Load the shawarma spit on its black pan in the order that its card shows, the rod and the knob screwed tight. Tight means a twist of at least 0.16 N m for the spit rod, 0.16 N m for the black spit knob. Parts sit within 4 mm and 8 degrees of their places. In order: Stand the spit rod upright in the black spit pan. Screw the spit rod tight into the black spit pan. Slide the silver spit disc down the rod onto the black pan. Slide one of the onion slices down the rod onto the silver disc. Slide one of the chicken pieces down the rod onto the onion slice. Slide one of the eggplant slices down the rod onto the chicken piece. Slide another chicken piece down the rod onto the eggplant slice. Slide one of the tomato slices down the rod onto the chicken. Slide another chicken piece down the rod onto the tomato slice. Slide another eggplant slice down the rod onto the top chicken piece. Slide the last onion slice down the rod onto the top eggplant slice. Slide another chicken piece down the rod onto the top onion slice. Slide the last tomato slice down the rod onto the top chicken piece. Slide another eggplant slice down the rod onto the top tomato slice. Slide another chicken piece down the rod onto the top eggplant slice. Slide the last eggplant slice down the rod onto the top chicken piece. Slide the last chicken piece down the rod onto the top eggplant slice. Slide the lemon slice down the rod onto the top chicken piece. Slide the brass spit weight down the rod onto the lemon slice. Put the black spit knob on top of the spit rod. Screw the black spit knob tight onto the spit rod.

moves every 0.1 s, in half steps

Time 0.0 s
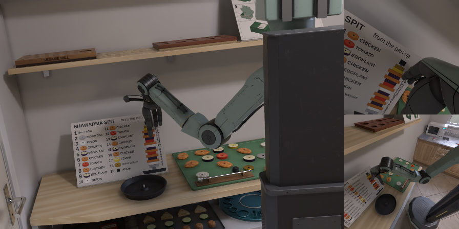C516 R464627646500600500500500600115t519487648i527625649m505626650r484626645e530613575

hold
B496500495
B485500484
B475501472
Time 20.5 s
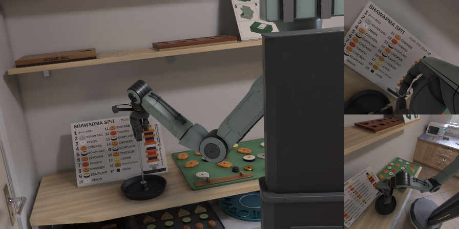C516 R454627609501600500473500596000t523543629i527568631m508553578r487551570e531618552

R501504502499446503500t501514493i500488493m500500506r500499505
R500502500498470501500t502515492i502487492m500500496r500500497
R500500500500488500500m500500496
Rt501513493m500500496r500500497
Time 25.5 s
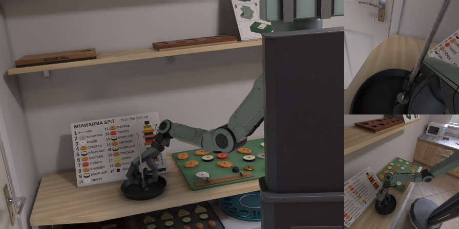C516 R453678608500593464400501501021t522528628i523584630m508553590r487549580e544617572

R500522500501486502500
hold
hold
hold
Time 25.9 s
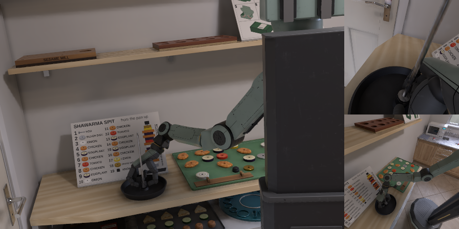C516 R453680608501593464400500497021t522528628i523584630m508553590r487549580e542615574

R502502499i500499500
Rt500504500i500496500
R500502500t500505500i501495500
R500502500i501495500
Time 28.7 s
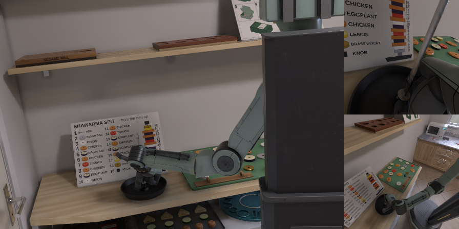C516 R453680609471593522561500579010t523536628i524575630m508554576r487551567e538625543

R500500496497560499500
R501500497497548499500t500505498i501494497
R501500497499532498500t500501500i500499500
R502500499500508500500t500499500i500501500
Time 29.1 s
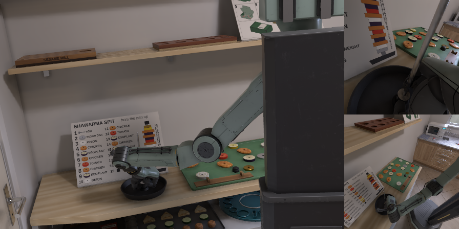C516 R453680609480593530582499557010t523536628i524576631m508554576r487551567e523613546

R502500499498480501500
R503500501498458501500t500498500i500501500
R503500503498444501500
R502500504501438502500t500495500i500504500
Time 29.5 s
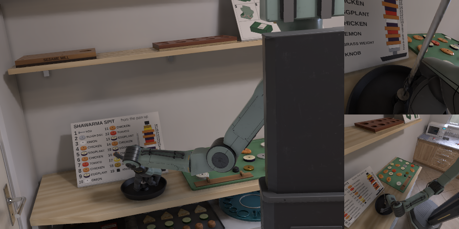C516 R454681609472594520559500580013t523533629i524577631m508554576r487551567e534622544

R500498504501432502500t500495500
R499498503501428502500t499497500i499504500m500499502r500499502
R500498504502428504500t499501500m500499506r500499506
R502496504502432504500m500500507r500499508
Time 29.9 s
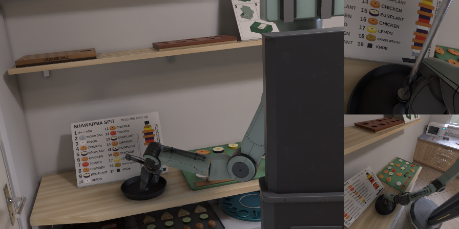C516 R453681609465594503511501599018t523530629i523582631m508553580r487550571e551631542

R499496503501438502500m500500507r500499507
R497496503501442502500m500500507r500499506
R497498503502444504500m500499506r500499504
R499496503502446504500
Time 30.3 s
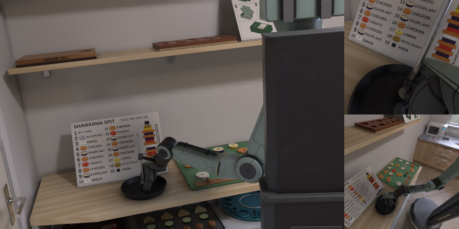C516 R453681609467594488468501595017t522531629i523582631m508553588r487548579e559634544

R500494504501448502500
R500496504501448502500
R497498503499448503500
R497496503499448503500r500500501
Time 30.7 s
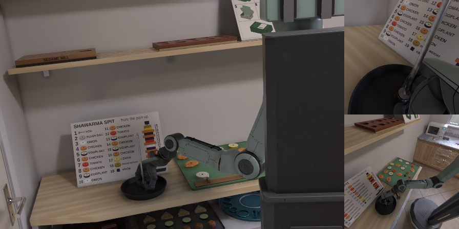C516 R453681608473594477437501578017t522531629i523582631m508552589r487548579e559633549

R497494503501446502500
R497496503501444502500m500500501
R496498502499440503500
R496498502498438501500
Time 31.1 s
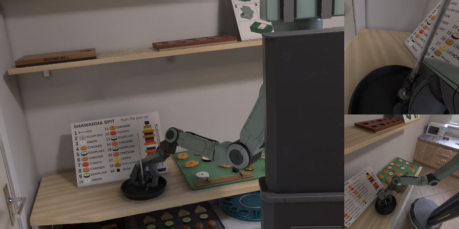C516 R453680608486593467408500539017t522531629i523582631m508552589r487548580e554628559

R496498502500438500500
R496500502500440500500t500503500i501497500
R497500499500448500500t500505500i501495500
R497498499500460500500i501495500
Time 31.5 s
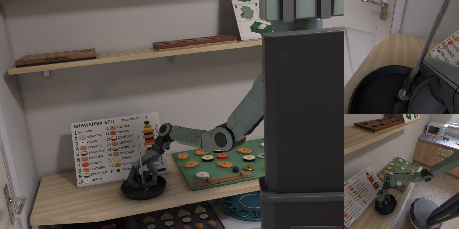C516 R453681608501593464400500497012t523534629i524578631m508552589r487548580e543616573

R500498500500480500500i501495500
Rt499497500i500495500
Rt500498499i500499499
Rt500503498i500496497m500500498r500500498
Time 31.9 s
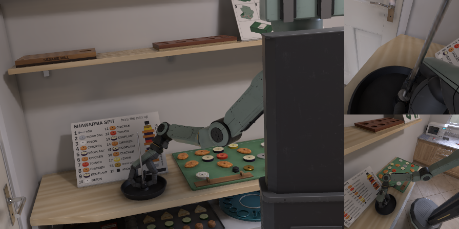C516 R453680608503593464400500492012t522533629i524576631m508552589r487548580e540612576

R502500499500504500500t501508497i502492496m500499496r500500496
R502500499500516500500t501510497i502490496
R503500501500530500500t500505498i501493497m500500496r500500496
R504500500500542500500t500505499i500494498m500500496r500500497
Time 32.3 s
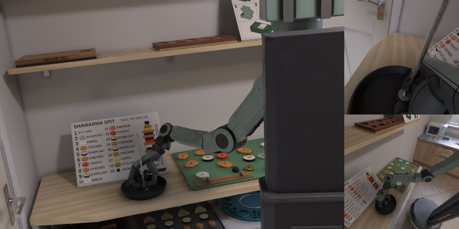C516 R453680608497593464400500508009t522535628i524575630m508552585r487548575e544617572

R504500498500552500500t501506498i501492497m500500496r500500497
R504500500500560500500t501507497i502491496m500500496r500500497
R504502498500562500500t501508496i502490495m500500496r500501497
R504502498500560500500i502489495m500500496r500501497
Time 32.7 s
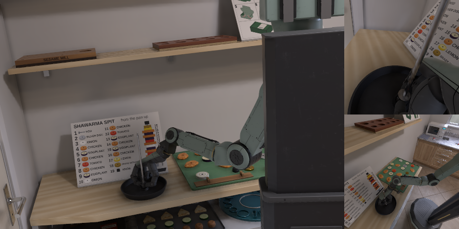C516 R453680608482593469414500551008t522536628i524575631m508552579r487549571e554628559

R504502498502558499500t501508497r500501497
R504502498502556499500m500501498r500501497
R504500498500552500500
R503500497499550498500
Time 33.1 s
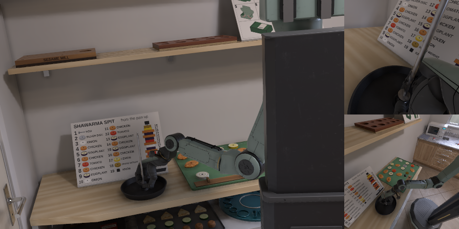C516 R453680609470593479442500581009t522536628i524575631m508553577r487550568e560633549

R503502497499550498500m500501499r500502499
R503502497500550500500
R503502497502550499500
R503502497501552497500
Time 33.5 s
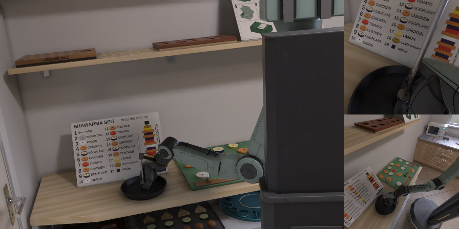C516 R453680609465593492477500597009t523536628i524575631m508554576r487552567e559634543

R503500497499554498500
R503500497499556498500
R502500495499558498500
R502500495499564498500
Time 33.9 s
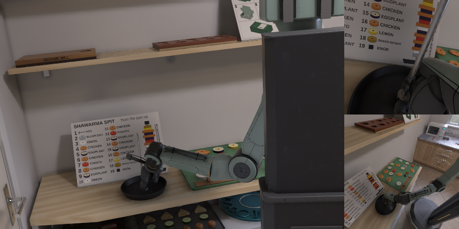C516 R453680609464593507521500598009t523536628i524575631m508554576r487552567e552632542

R500502496499568498500
R500502496499568498500
R500502496499568498500
R500502496499562498500
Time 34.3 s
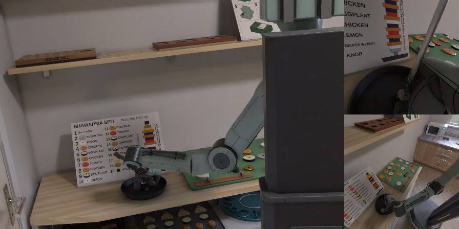C516 R453680609473593525567500574009t523536628i525575631m508554576r487552567e535623543

R498500496497552499500t500506498i500493497
R501500497497536499500t500502499i500498499
R501500497499518498500t500499500i501500500
R502500499500490500500i501501500
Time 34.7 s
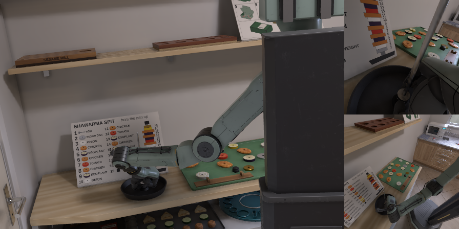C516 R453680609480593530582499558011t523535629i525576631m508554576r487552567e523613546

R503500501498462501500t500499500i500501500
R503500501498448501500t500498500
R502498504501440502500t499496501i499503500
R500498504501432502500t499494500i499506500m500499504r500498504
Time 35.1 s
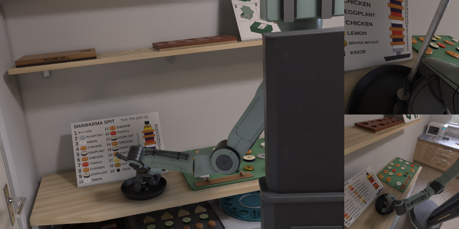C516 R453681609470594518552500585015t523532629i524578631m508554576r487552567e537624543

R499500503501428502500t499496500i499506499m500500507r500498506
R502498504501430502500t500500499i499503499m500500507r500499506
R502496504501432502500m500500507r500499507
R500496504502436504500t500502500i500499500m500499506r500499506
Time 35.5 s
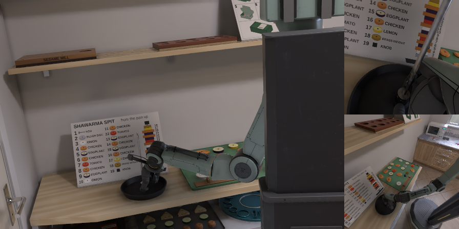C516 R453681609465594500502501600019t523530628i523583630m508553585r487550576e553632542

R500498504502440504500m500499505r500498505
R497498503501444502500
R497496503501446502500
R499496503502448504500m500500501
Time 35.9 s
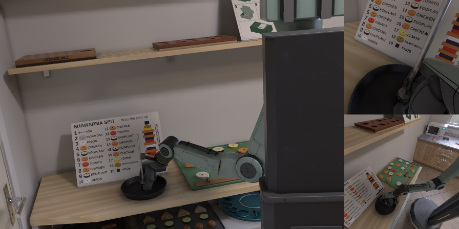C516 R453681609468594486461501592017t523531629i523582630m508552589r487548579e559634544

R499496503501448502500
R499498503500448500500
R497498503499450503500
R497498503499448503500
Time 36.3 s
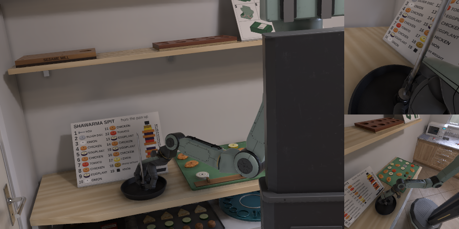C516 R453681608475593474429500570017t522531629i523582630m508552589r487548579e559632550

R497498503500446500500
R496498502500444500500m499501501
R496500502500440500500
R496500502498438501500
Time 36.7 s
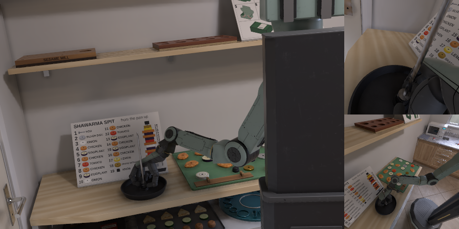C516 R453681608489593466405500532017t522531629i523582630m507552589r487548579e553627561

R496500502498438501500t500501500i500499500m500500501
R498500501500444500500t500505500i500495500
R497498499500454500500
R499498498500472500500i501495500
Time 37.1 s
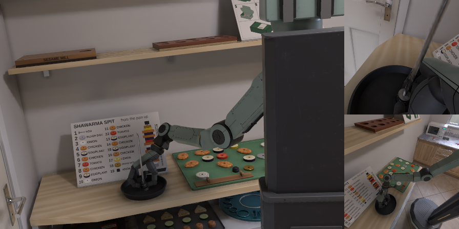C516 R453681608502593464400500493012t523534629i523578630m507552589r487548579e542614575

Rt500497500i501495500
Ri501495500
Rt500500499i500499500
Rt500505498i500496498m500500498r500501499
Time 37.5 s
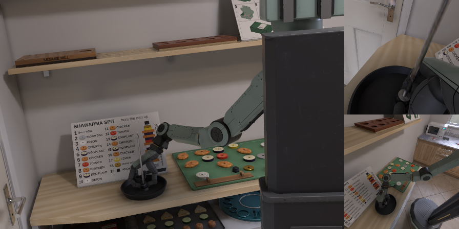C516 R453680608503593464400500492012t523533629i524575631m507552590r487548579e540612576

R502500499502506499500t501509497i501493496m501500496r500500496
R502500499500518500500
R503498501500532500500t500503499i501496498m500500496r500500496
R504498500500546500500m500500496r500500497
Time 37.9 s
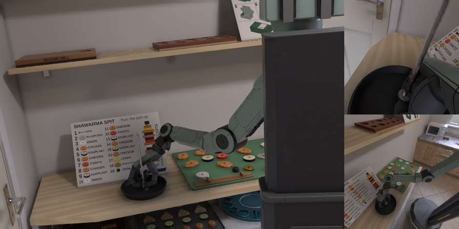C516 R453681608497593464400500510009t523535628i524575630m508552585r487548575e544618572

R504498498500554500500t500504498i500495497m500500496r500500497
R504500498500560500500t501505498i501493497m500500496r500501497
R504500498500562500500m500500496r500501497
R504500498502560499500t501506497i502491496m500500496r500501497
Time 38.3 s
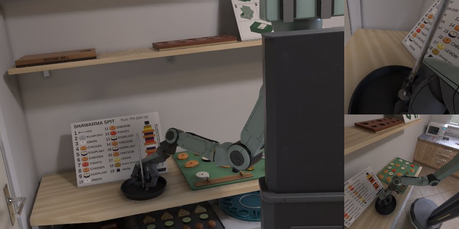C516 R453680608481593469415501553009t523536628i524575631m508552579r487549571e555629558

R504500498502556499500t501507497i502490495m500500497r500501497
R504500498500554500500t501509497i502488495m500501497
R504500498500552500500r500501498
R504500498502550499500m500501499r500502499
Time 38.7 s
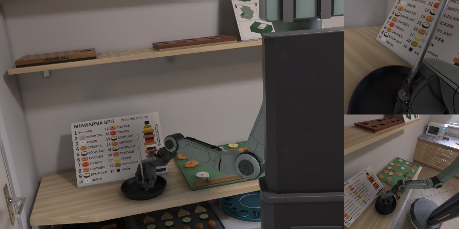C516 R453680609470593479444500583009t523536628i524575631m508553576r487550568e560633548

R503500497502550499500
R503500497500550500500
R503500497499550498500
R503500497499552498500
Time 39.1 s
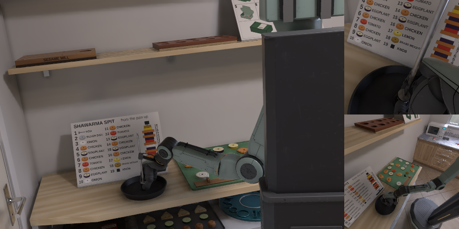C516 R453680609464593492479500598009t523536629i524575631m508554576r487552568e559634543

R503500497501554497500
R503500497501556497500
R502500495499560498500
R502500495499564498500
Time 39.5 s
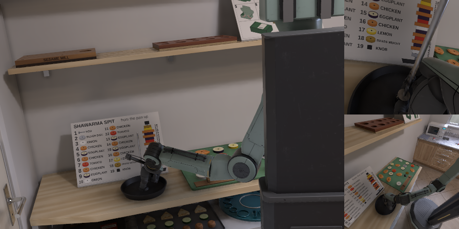C516 R453680609464593508524500597009t523536629i524575631m508554576r487552568e552632542

R500502496499568498500
R500502496499570498500
R500500496499566498500
R498500496497558499500
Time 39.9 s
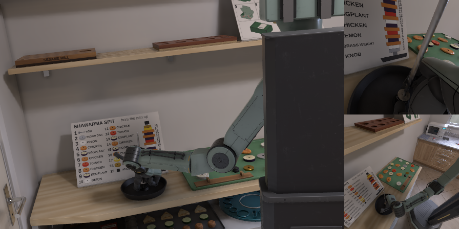C516 R453681609473593525569500573009t523536629i524575631m508554576r487552568e534622543

R498500496497550499500t500506498i501493497
R500500496499534498500t500501499i500498499
R501500497t500499500i500501500
R502500499497486499500
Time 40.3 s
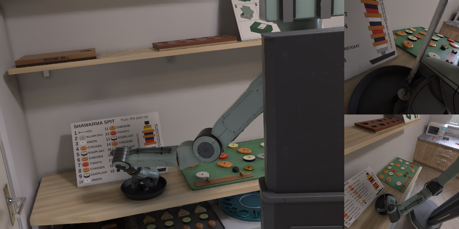C516 R453681609479593529581500559011t523535629i524576631m508554576r487552568e523613546

R503500501498462501500t500498500i500501500
R503500501498448501500
R503498503500438500500t500496500i500503500
R500500504501432502500t500495500i499506499m500499505r500498504
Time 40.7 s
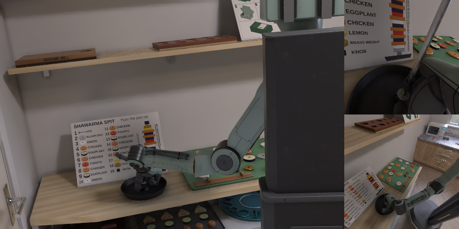C516 R453681609470594517551500586015t523532629i524578631m508554576r487552568e537624543

R499500503501428502500t499497500m500498508r500499506
R502498504501430502500t499500500m500498509r500499506
R502498504502434504500i499500500m500500507r500499507
R500498504502436504500i500499500m500501505
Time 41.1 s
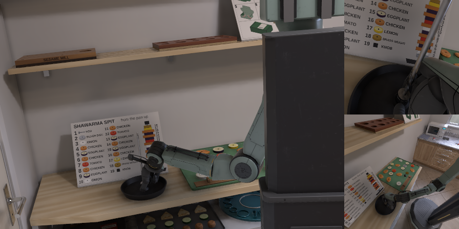C516 R453681609465594500501501600018t522530629i523582630m508552586r487550576e553632542

R499498503501440502500i500499500m500501504r500498505
R499498503501444502500
R499498503501446502500
R499498503501448502500
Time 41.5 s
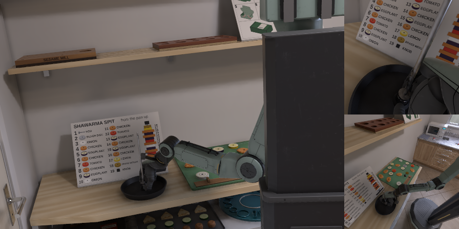C516 R453681608468594485460501591017t522531629i523582630m508552589r487548580e559634544

R499498503499450503500
R497500503499450503500
R497498503501450502500
R499498503500448500500
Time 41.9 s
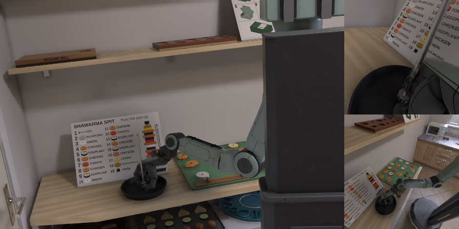C516 R453681608474593476431500573017t522531629i523582630m508552589r487548580e559632550

R498500501500446500500m499500501
R496500502500444500500
R496500502498440501500m500500501
R496500502498438501500
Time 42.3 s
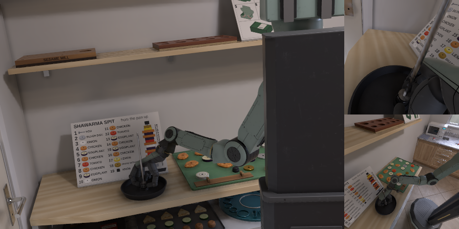C516 R453681608489593466405500531017t522531629i523582630m508552589r487548580e552626561

R498500501500438500500t500502500i500498500
R497500499500444500500t500505500i500495500
R497500499500456500500
R500498500500476500500i501495500
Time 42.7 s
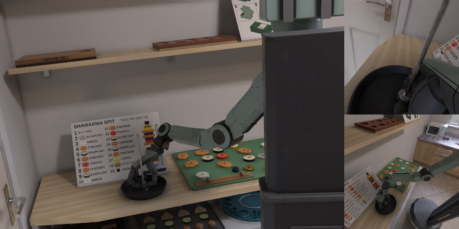C516 R453681608502593464400499493012t522534629i523577630m508552590r487548580e542614575

R500498500500492500500t500498500i501495500
Ri501495500
Rt500501499i500499499
R502500499501502497500t500506498i500496498m500500497r500501497
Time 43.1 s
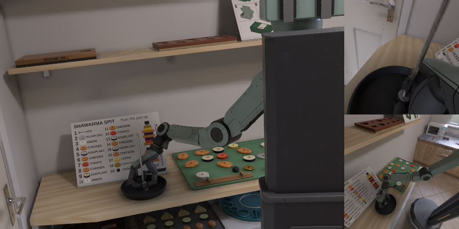C516 R453680608503593464400500492011t522533629i524575631m508552590r487548580e540612576

R502500499502512499500m500499496r500500496
R502500499500524500500t500504498
R503500501500538500500i501496498m500500496r500500497
R503500501500550500500t501504498i501494497m500500496r500500497
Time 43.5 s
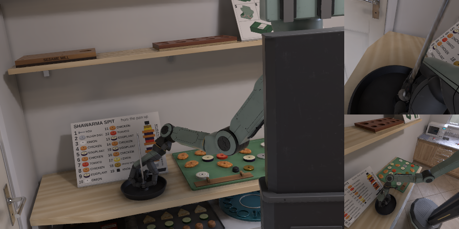C516 R453681608495593464401500515009t522535628i524575631m508552585r487549575e545619570

R504500498500558500500t501503499i501495498m500500496r500500497
R504500498500562500500t501503498i501494497m500500496r500500497
R504500498500562500500t500505498i501493497m500500496r500501497
R504500498500558500500i501492496m500500496r500501497
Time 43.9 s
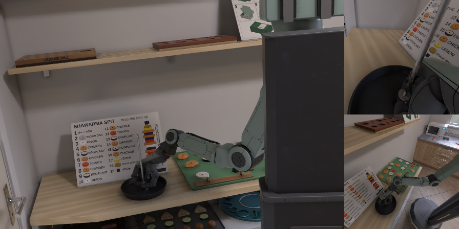C516 R453681608480593470418501558009t522536628i524575631m508552579r487549571e555629556

R504500498500556500500t500506497i501491495m500501497r500501497
R503502497502554499500t501507497i502490495m500501498
R503500497502550499500t501509497i502488495m500502498r500501498
R503500497500548500500r500502499
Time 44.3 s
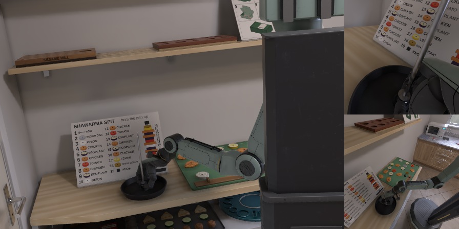C516 R453681609469593481448500585009t522536628i524575631m508553576r487550568e560633547

R503500497500550500500
R503502497499550498500
R503502497499552498500
R503502497501554497500
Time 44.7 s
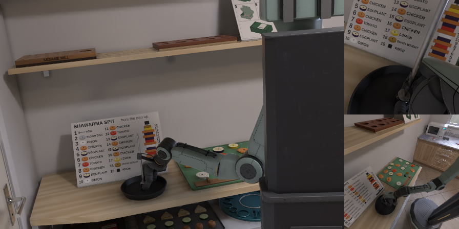C516 R453680609464593492479501598010t522536629i524575631m508554576r487552568e559634543

R502502495501556497500
R502500495499558498500
R502502495499562498500
R500502496499566498500
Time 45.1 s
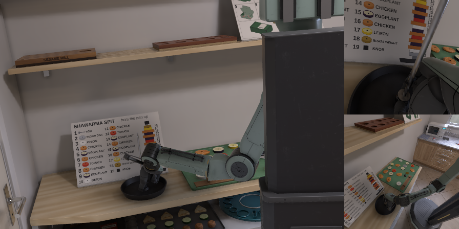C516 R453681609465593511530500595010t523535629i524575631m508554576r487552568e550631542

R500502494499568498500
R500502494499570498500
R500502496497564497500
R498502496497556497500t500509496i502490495
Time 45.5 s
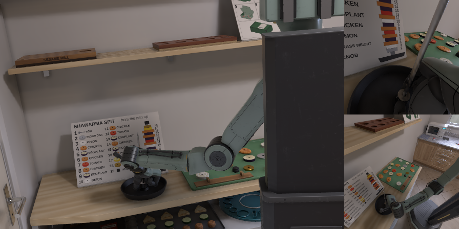C516 R453681609474593526572500569010t523535629i524575631m508554576r487552568e532621544

R498500496499542498500t500504498i501495498
R500500496499526498500t500499500i500500501
R501500497497500499500i500501500
R502500499497472499500t500499500
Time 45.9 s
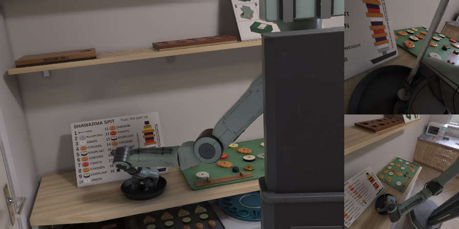C516 R453681609478593528579500561012t523534629i524576631m508554576r487552568e524614546

R503500501498454501500t500499500i500501499
R503500501500444500500t500497500i499501500
R502500504502436499500t500494502i499506500m500499502r500499502
R502500504501430502500t500495500i499506499m500499507r500498506
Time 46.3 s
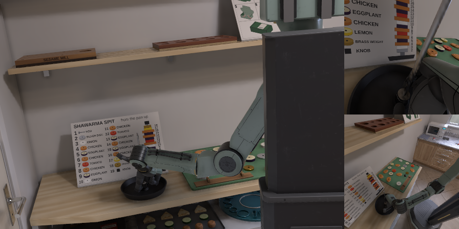C516 R453681609469594515545500590018t522530630i523580631m508553577r487551569e540626543

R502500504501430502500t500499499m500498509r500499506
R502500504501434502500i500501500m500499509r500499507
R501498502501438502500i500499500m500500507r500499506
R499498503501440502500t500501500
